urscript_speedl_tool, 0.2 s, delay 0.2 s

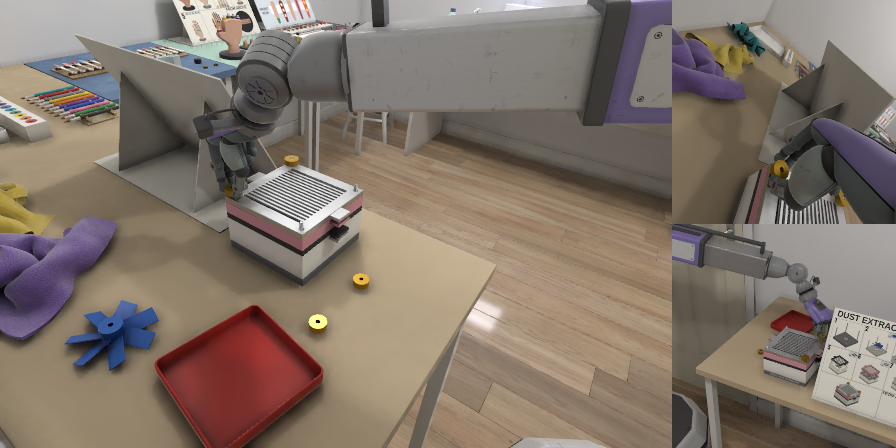R -147 337 560, 1 100 0, -65 1 76, 17, tips 16 32 122, 23 63 123, 6 64 123, -8 28 68, -16 30 59. Base. Camera 1216, 3 58 81, 100 -5 0

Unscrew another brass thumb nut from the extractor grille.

speedl(in_tool([-0.002, 0.000, -0.001, 0.02, 0.00, -1.90]), a=5)
rq_move(250)
set_thumb([0.000, 0.000, 0.000])
set_index([0.000, 0.000, 0.000])
set_middle([0.000, 0.000, 0.000])
set_ring([0.000, 0.000, 0.000])
set_little([0.000, 0.000, 0.000])
set_base([0.000, 0.000, 0.00])
